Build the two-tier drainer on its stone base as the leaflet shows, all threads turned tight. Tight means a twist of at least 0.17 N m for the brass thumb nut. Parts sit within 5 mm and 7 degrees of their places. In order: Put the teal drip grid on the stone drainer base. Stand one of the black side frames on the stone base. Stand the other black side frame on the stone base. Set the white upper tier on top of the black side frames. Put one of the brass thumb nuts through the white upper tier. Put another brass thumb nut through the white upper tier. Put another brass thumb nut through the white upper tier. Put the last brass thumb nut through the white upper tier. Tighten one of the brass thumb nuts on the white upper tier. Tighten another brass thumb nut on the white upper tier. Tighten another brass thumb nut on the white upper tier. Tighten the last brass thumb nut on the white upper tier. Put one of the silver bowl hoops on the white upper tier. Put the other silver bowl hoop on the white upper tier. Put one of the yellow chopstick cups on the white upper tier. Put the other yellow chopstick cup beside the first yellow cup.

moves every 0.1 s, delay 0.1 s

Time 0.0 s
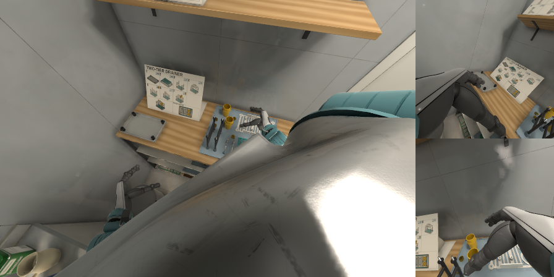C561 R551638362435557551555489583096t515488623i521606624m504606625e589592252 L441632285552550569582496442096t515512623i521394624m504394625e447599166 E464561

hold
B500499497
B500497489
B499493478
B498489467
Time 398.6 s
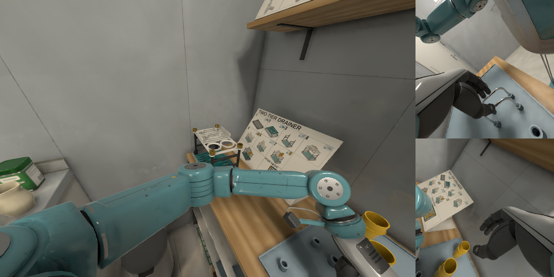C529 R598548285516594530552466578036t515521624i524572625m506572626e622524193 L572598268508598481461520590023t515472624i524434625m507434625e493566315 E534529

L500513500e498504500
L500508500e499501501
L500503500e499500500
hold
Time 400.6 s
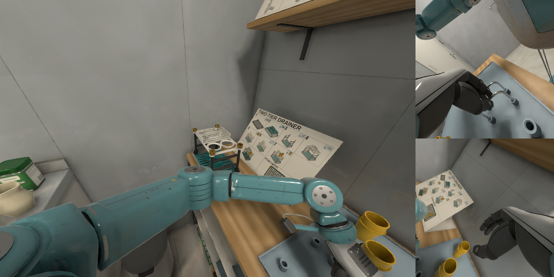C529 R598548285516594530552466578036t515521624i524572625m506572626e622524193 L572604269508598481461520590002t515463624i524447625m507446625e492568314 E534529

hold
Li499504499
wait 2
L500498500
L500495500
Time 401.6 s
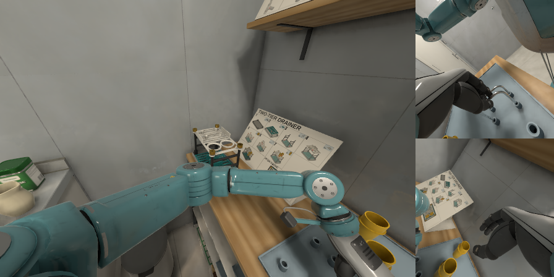C529 R598548285516594530552466578036t515521624i524572625m506572626e622524193 L571597270509598481458521588001t515463624i524447626m506446625e492566315 E534529

L482461538500472500500e458478531
L477461548500465500500e448474532
L474463554500461501500e443473527
L472466556499460501500e445474519
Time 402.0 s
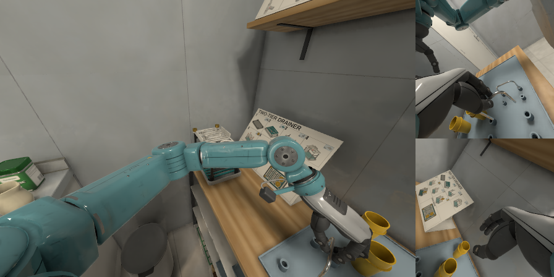C529 R598548285516594530552466578036t515521624i524572625m506572626e622524193 L563580287516598487424521562001t515463624i524447626m506446625e475557327 E534529

L472469557499461500500e448476513
L472473558499461500500
L473476559500460501500
R500500501 L472477560500460501500
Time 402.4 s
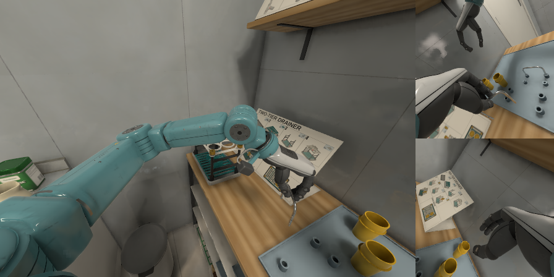C529 R598548285516594530552466578036t515521624i524572625m506572626e622524193 L551568312521598498403521510001t515463624i524447626m506446625e453547333 E534529

R499500504 L472479561500460500500
R496501512500499500500 L472482562500460500500
R488502530500496500500 L472484562500460500500
R480504547500494500500 L471486563500460501500e493487499
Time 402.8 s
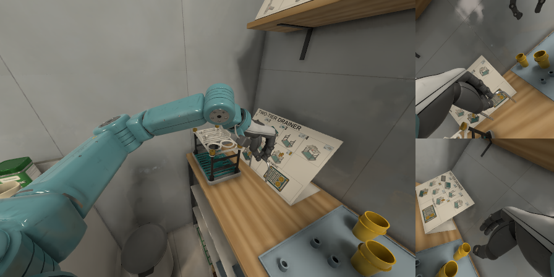C529 R597548289515594531551466579036t515521624i524572625m506572626e622524196 L539559339519598509413521454001t515463624i524447626m506446625e441541333 E534529

R471506558501493501500 L471489564500460501500t500494498e498486499
R465508562501493502500 L472491564500460501500
R460510562501492502500e477500558 L472492563500461501500
R456513560501491502500e471502557 L472495564500461501500
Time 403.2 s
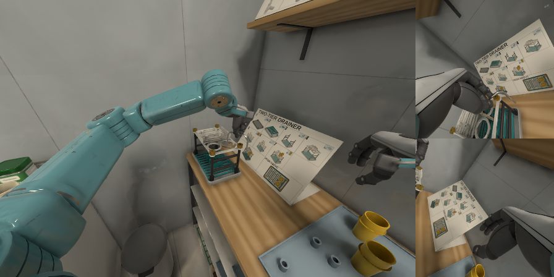C529 R584551313510594532544467584036t515521624i524572625m506572626e617522218 L527554366510598517453520414001t515462624i524447626m506446625e440536333 E534529

R453514558502491502500e468505553 L472496565501460501500
R450515555502492501500e464508550 L473499564501460501500
R450515549501493500500e460510547 L476502558501464501500
R450515544500493498500e458510541 L478505552500468501500
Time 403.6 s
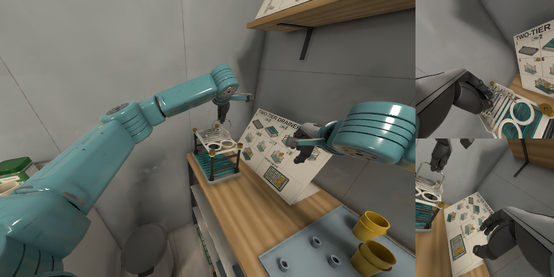C529 R566556334505594533535467588036t515521624i524572625m506572626e603524241 L515552390500598520501520402001t515462624i524447626m506446625e449532333 E534529

R448517540500493497500e453508538 L483510539500476501500
R444519538500493496500e447508535 L490514524501485501500
R450520530501494496500 L496514512501493501500
R463520520501496496500 L499510504
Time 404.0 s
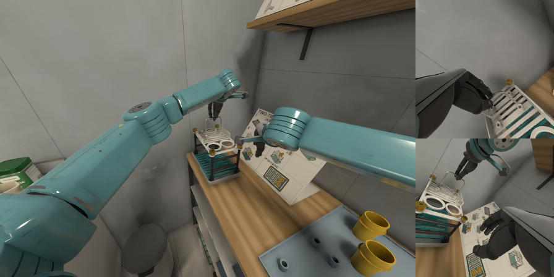C529 R541565353506594533523467591036t515521624i524572625m506572626e583528257 L507556408492598519537520409001t515462624i524447626m506446625e463531331 E534529

R480516511
R492509504 L501502500500500500500
R498504501e499506501
Re501505500
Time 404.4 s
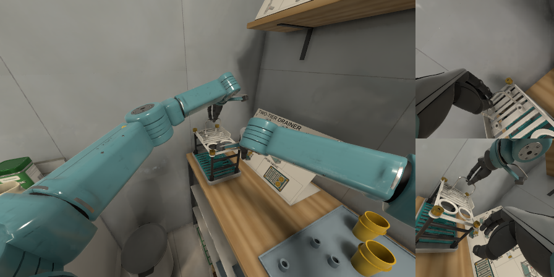C529 R534570358508594533521466592036t515521624i524572625m506572626e573532262 L507558408492598519538520410001t515462624i524447626m506446625e464532331 E534529

hold
hold
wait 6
R500501501
hold
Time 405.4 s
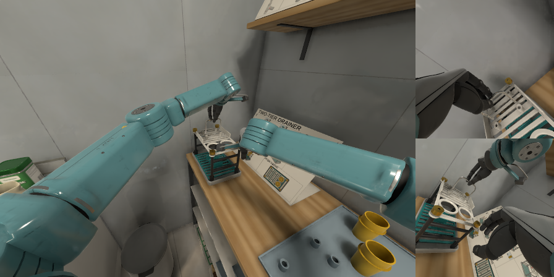C529 R534570358508594533521466592036t515521624i524572625m506572626e573533263 L507558408492598519537520410001t515462624i524447626m506446625e464532331 E534529

R500500500
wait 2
L501500499500499500500
L501500498
L502501496499498501500
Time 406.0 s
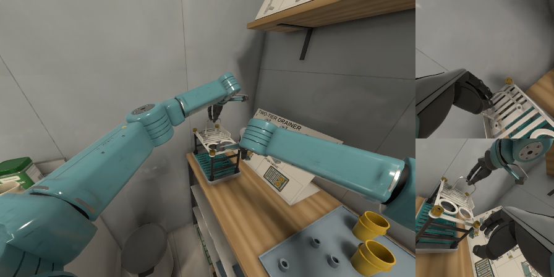C529 R534571358508594533521466592036t515521624i524572625m506572626e573533263 L507558408492598519538520410001t515462624i524447626m506446625e465532331 E534529

L502503495498496501500
L502506495
L501508497500498501500
L499510500500499501500
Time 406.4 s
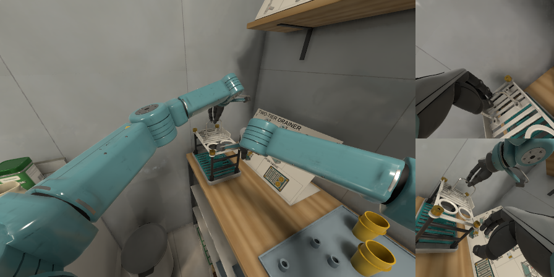C529 R534570358508594533521466592036t515521624i524572625m506572626e573533263 L508560406490598517541519411001t515462624i524447626m506446625e467533331 E534529

L501510500
L501508500
L500504500
L500502500
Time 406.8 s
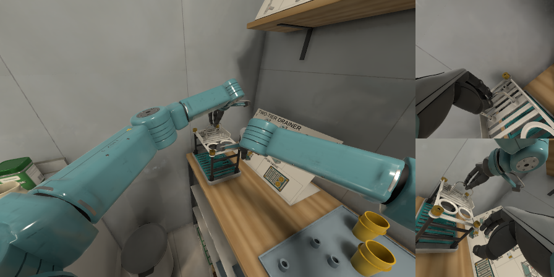C529 R534571358508594533521466592036t515521624i524572625m506572626e573533263 L508564406489598517542520411001t515462624i524447626m506446625e467535331 E534529

hold
L500500500
hold
hold
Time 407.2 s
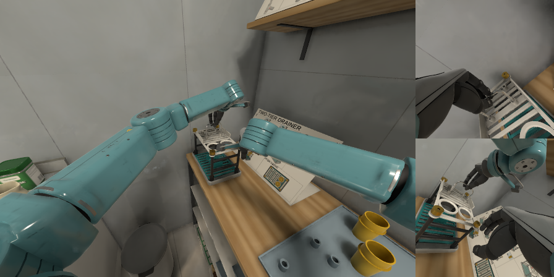C529 R534571358508594533521466592036t515521624i524572625m506572626e573533263 L508564406489598517542520411000t515460624i524448625m506447625e467535331 E534529

hold
L500502500t501498500
L500504500
hold
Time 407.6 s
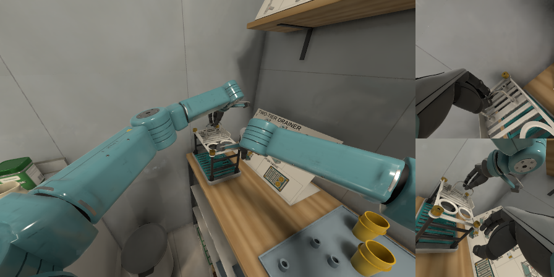C529 R534571358508594533521466592036t515521624i524572625m506572626e573533263 L508565406489598517542520411000t515459623i524448625m506448624e466535331 E534529

hold
Li499503499
hold
R501500500 Li499502500
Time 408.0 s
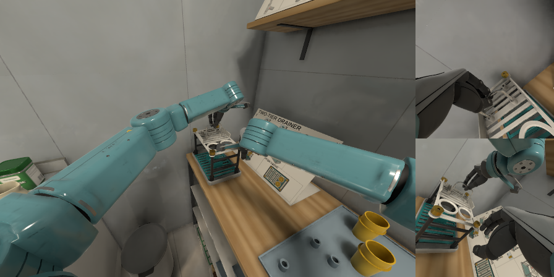C529 R534571358508594533521466592036t515521624i524572625m506572626e573533263 L508565406489598517542520411000t515459624i524449625m506448624e466536331 E534529

R503500496500499500500 Lt500499500i500501500
R509500490500498500500 Lt500501500i500499500m500499500
R522499476500496501500 Lt500501500i500498500m500498500
R536498461499495502500e555495471 Lt500502500i500497500m500497500
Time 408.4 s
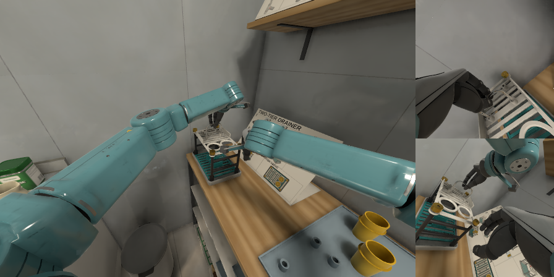C529 R536570355507594534519466592036t515521624i524572625m506572626e576533261 L508565406489598517542519411000t515460624i524448625m506447624e466536331 E534529

R546497449499494501500e564494458 Lt500503500i500497500m500497500
R550497444499493499500e564496448 Lt500506500i500493500m500494500
R551496442499492497500e558497441 L500498500t500511500i500488500m500489501
R552495442499492496500e550496435 L500495500t500509500
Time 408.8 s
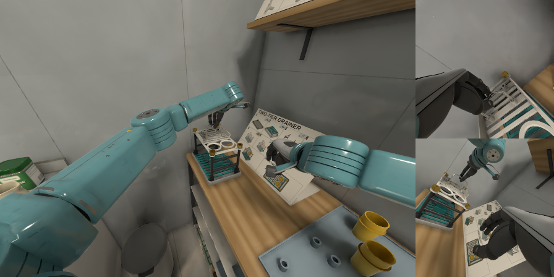C529 R555569334504594534510466593036t515521624i524572625m506572626e601532245 L508565406489598517542520411007t515464624i524443625m506442624e466535331 E534529

R551494441499493494500e541496432 L501487497500501500500
R550496441497494493500e533496429 L503481493500504499500i500497500
R551496442496494492500e524496427 L508482482502511498500t500501500
R550495443496494492500e517499424 L513486469503519496500m501499500
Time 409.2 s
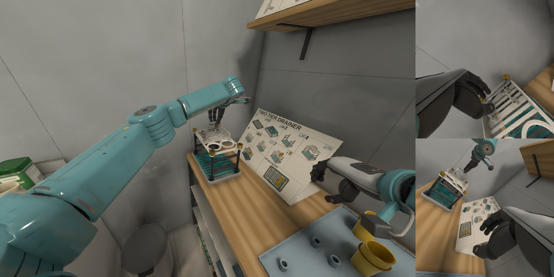C529 R577567309509594533498467594036t515521624i524572625m506572626e619531217 L509559404491598517538519409022t515472624i524434625m506434625e465533331 E534529

R546496446497494493500e509503427 L517493457504526496500
R541498453497494494500 L521498449504530496500
R528499469498496496500 L523502444504533497500e464508501
R515499484 L525503441504535498500e469506499
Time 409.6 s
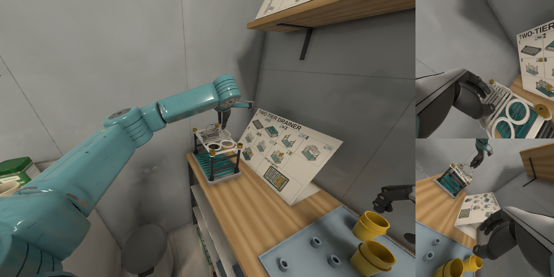C529 R596566288515594531487471595036t515521624i524572625m506572626e623532187 L518556386505597525502525403023t515472624i524434625m507433625e449536333 E534529

R506499494 L526506439504536500500e476505498
L528507436505538501500
L530508434505539502500
L531510433505540503500
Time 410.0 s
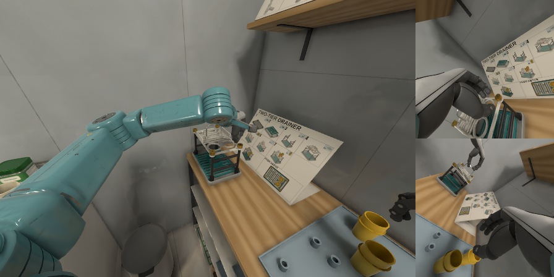C529 R598566285515594531486472595036t515521624i524572625m506572626e623533181 L529558360518595527453532418023t515472624i524434625m507433625e438539333 E534529

L531511433506540503500e502505501
L531513433506539504500e508503502
L531514434505539505500
L531515434504540505500
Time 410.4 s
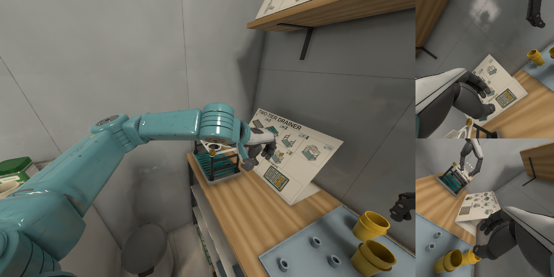C529 R598565285516594530486472595036t515521624i524572625m506572626e623533181 L543563332526594522415534459023t515472624i524434625m507433625e439540333 E534529

L530517435504540505500
L531518436503540505500
L531520437502539505500e540502498
L530522439501539504500e544503495
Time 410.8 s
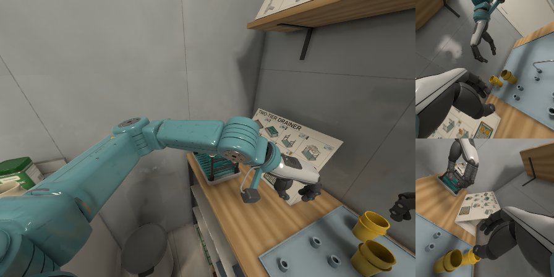C529 R598566285516594530486472595036t515521624i524572625m506572626e623533181 L555570304529595512405527515023t515472624i524434625m507433625e452542334 E534529

L528522444499537504500
L526523448498535505500
L525523451497533506500
L524524453497532506500
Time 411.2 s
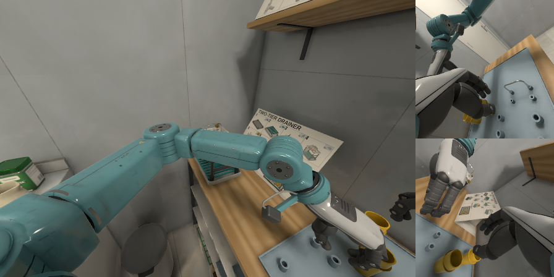C529 R598566285516594530486472595036t515521624i524572625m506572626e623533181 L567579280524597496424521561024t515472624i524434625m507433625e471545330 E534529

L523526456496531505500
L520528461496528505500
L514527473497520504500
L508523485498512502500e519509482
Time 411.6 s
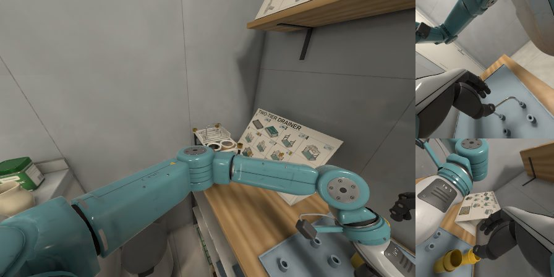C529 R598566285516594530486472595036t515521624i524572625m506572626e623533181 L575591262511598483454520586024t515472624i524434625m507433625e493555318 E534529

L503515494e508500493
L501507499e502497499
Le500498501
L500501501
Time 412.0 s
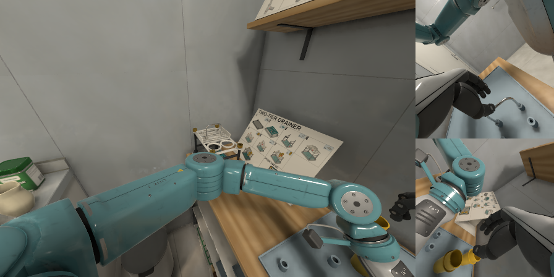C529 R598566285516594530486472595036t515521624i524572625m506572626e623533181 L576596259509598481460521589024t515472624i524434625m507433625e498557313 E534529

L500500501500500500500
R500500500
L500500500
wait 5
L499501500
L498503500500501500500e500496501
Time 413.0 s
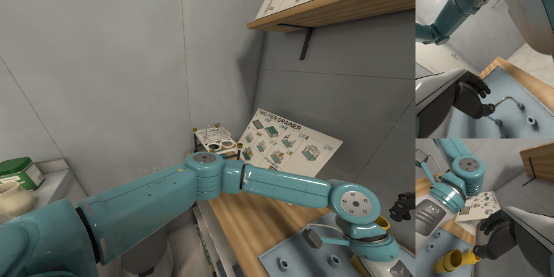C529 R598566285516594530486472595036t515521624i524572625m506572626e623533181 L576596260509598481460521589024t515472624i524434625m507433625e498557313 E534529

L498506500e500496501
L499509500e500498501
L500512500e500503500
L500513500
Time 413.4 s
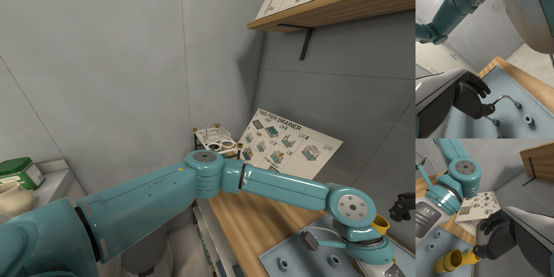C529 R598566285516594530486472595036t515521624i524572625m506572626e623533181 L576600259508598481460521590024t515472624i524434625m507433625e498556314 E534529

L500511500
L500507500
L500504500
hold
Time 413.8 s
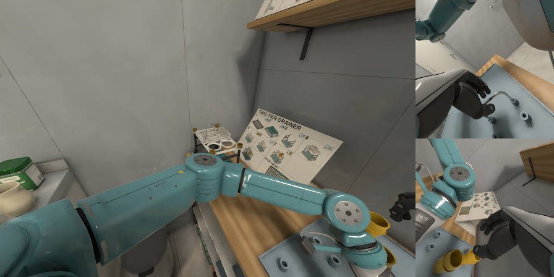C529 R598566285516594530486472595036t515521624i524572625m506572626e623533181 L576603259508598481460521589024t515472624i524434625m507433625e498559313 E534529

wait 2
Lt500496500i500505500m500505500
hold
Li500505500m500505500
Lt500497501i500505500m500506500
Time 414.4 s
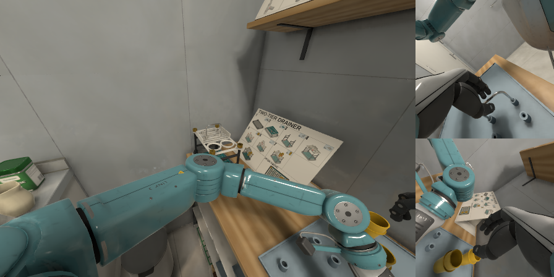C529 R598566285516594530486472595036t515521624i524572625m506572626e623533181 L576604259508598481460521589018t515470624i524437625m507437626e498559313 E534529

Lt500497501i500505500m500505500
Lt500496500i500505500m500506500
Lt500494500i500506500m500506500
Lt500494500i500505500m500506500
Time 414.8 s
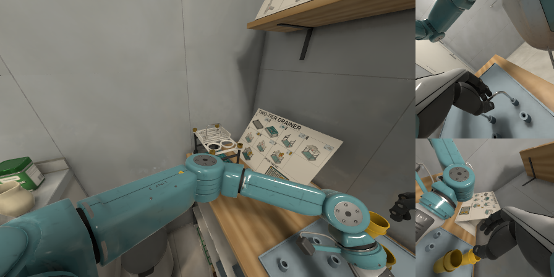C529 R598566285516594530486472595036t515521624i524572625m506572626e623533181 L576604259508598481460521589008t515466625i524443626m507443626e498559313 E534529

Lt500495500i500506500m500505500
Lt500497499i500502499m499502499
Lt501494497i499502498m499503497
hold
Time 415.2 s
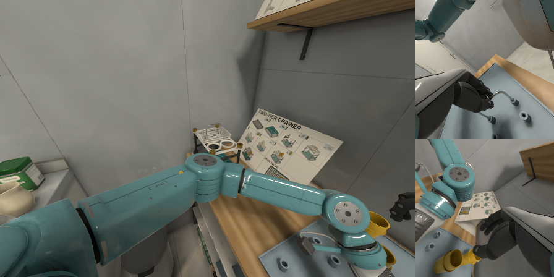C529 R598566285516594530486472595036t515521624i524572625m506572626e623533181 L576603259508598481460521589002t515464625i524447626m507447626e498559313 E534529

Lt501491497i499504499m500505498
Lt500494499
Lt500496500i499504500m500503500
Li499504499
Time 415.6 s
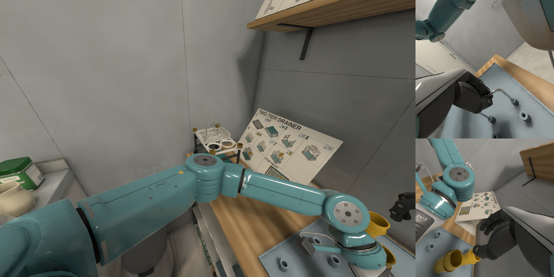C529 R598566285516594530486472595036t515521624i524572625m506572626e623533181 L576604259508598481460521589000t516459623i524448625m506450624e498559313 E534529

hold
L500499500
L500497500
L500491500
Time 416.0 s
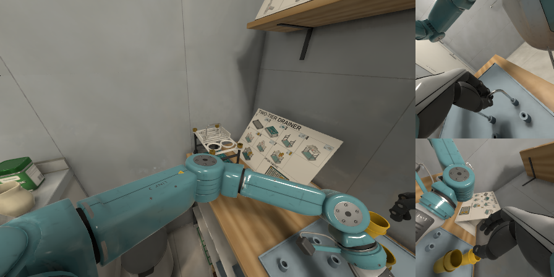C529 R598566285516594530486472595036t515521624i524572625m506572626e623533181 L576603259508598481460521589000t515460624i523449625m506450625e498559313 E534529

L500483501
L498475505500496500500
L497467511500489500500t500495498e488476515
L494462520500481500500e477468522
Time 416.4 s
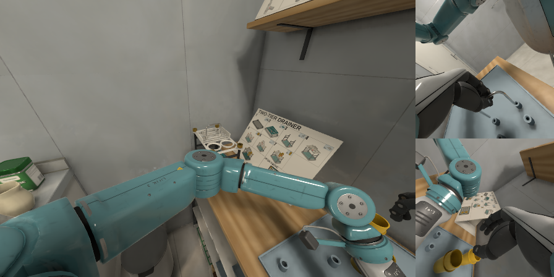C529 R598566285516594530486472595036t515521624i524572625m506572626e623533181 L575597260509598481458520589000t515459624i523450625m506450625e497555315 E534529

L491459530500473500500e467462526
L488459537499469500500e460458525
L487460540499467500500
L487463543500467500500
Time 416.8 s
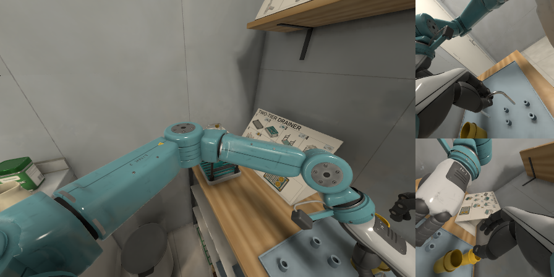C529 R598566285515594530486472595036t515521624i524572625m506572626e623533181 L572580272515598486430521568000t515459624i523450625m506450625e484540325 E534529

L487467545500467500500
L487470547499466500500
L487473549499466500500e467466498
L486475550500466501500e473471496
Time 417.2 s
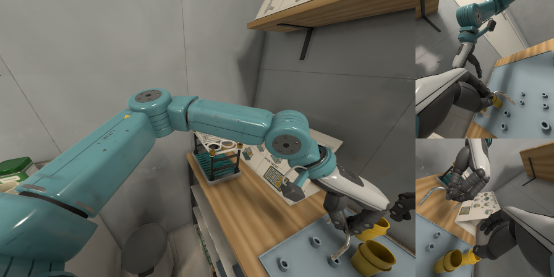C529 R598566285515594530486472595036t515521624i524572625m506572626e623533181 L567566291520598494406521527000t515459624i523450625m506450625e468522328 E534529

L486478551500467501500e477476495
L486481552500466500500e481481495
L486483553500466500500e486485495
L485486553500466500500e492488495
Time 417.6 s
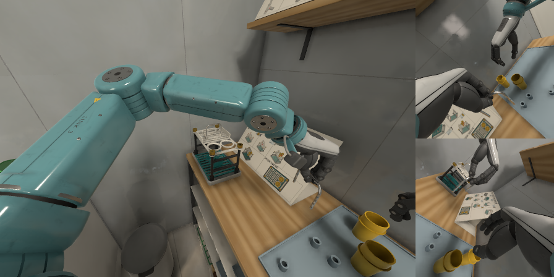C529 R598566285516594530486472595036t515521624i524572625m506572626e623533181 L561556314520598504404521480000t515459624i523450625m506450625e457512327 E534529

L486489555500466500500e497489495
L487492552500468500500e502491495
L488494547501472501500e506494496
L491497535501479501500e507496497
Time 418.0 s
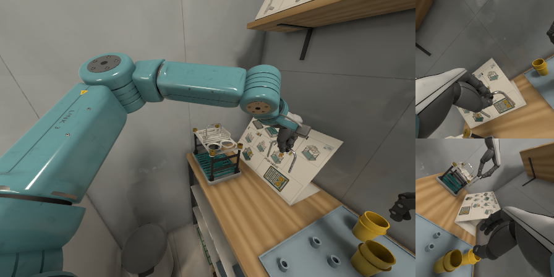C529 R598566285516594530486472595036t515521624i524572625m506572626e623533181 L555551337517598513425521437000t515459624i523450625m506450625e455507325 E534529

L495499520500487500500
L498500508500494500500
hold
hold
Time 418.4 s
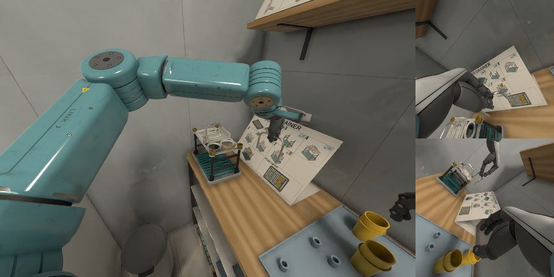C529 R598566285516594530486472595036t515521624i524572625m506572626e623533181 L552550347513598516441521422000t515459624i523450625m506450625e457506324 E534529

hold
hold
L500500500 B503503503
B511512513
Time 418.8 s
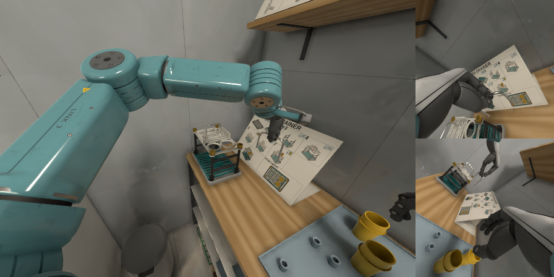C529 R598566285516594530486472595036t515521624i524572625m506572626e623533181 L552550347513598516441521422000t515459624i523450625m506450625e457506324 E534529

B521524525
B529534534
B532539539
B531537537
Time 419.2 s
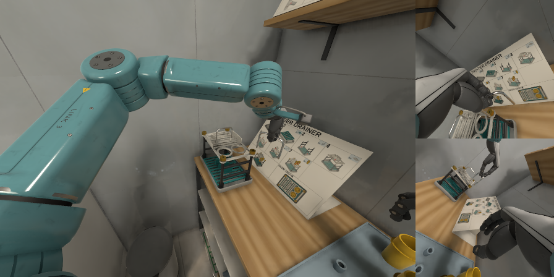C529 R598566285515594531486471595036t515521624i524572625m506572626e622533186 L552550347512598517441521422000t515459624i523450625m506450625e454506327 E534529

B525529530
B515517518
hold
hold
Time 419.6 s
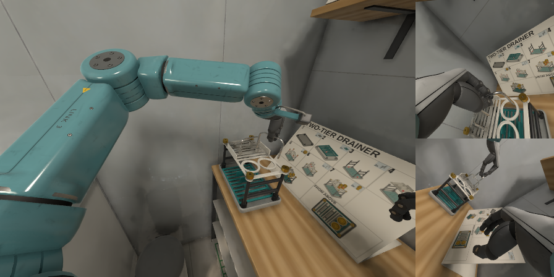C529 R598566285516594530486472595036t515521624i524572625m506572626e623533180 L552551347513598516441520422000t515459624i523450625m506450625e457506323 E534529

hold
hold
hold
hold
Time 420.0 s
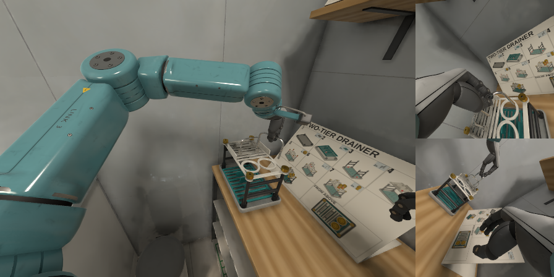C529 R598566285516594530486472595036t515521624i524572625m506572626e623533181 L552550347513598516441521422000t515459624i523450625m506450625e457506324 E534529

hold
hold
L499498502500498500500
L499493505500496500500
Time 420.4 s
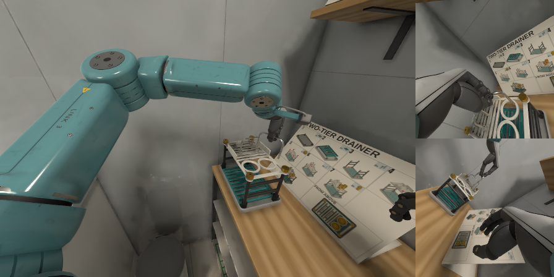C529 R598566285516594530486472595036t515521624i524572625m506572626e623533181 L552550347513598516441521422000t515459624i523450625m506450625e457506324 E534529

L497484514500489500500
L494476526500481500500
L491476538500474500500
L489484547500470500500
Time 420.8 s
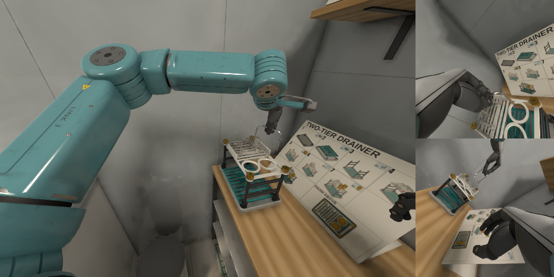C529 R598566285516594530486472595036t515521624i524572625m506572626e623533181 L550544353510598518454521414000t515459624i523450625m506450625e460504322 E534529

L488500551501468500500e530503493
L488515550501469500500
L490527543501471500500
L492535535501475500500
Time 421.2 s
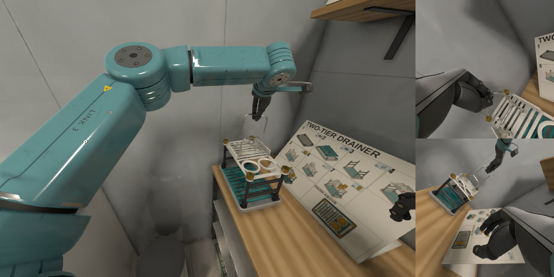C529 R598566285516594530486472595036t515521624i524572625m506572626e623533181 L545542371502598520490520403000t515459624i523450625m506450625e472505320 E534529

L495534522501483501500
L498527511501490500500
L499516504
L500507501
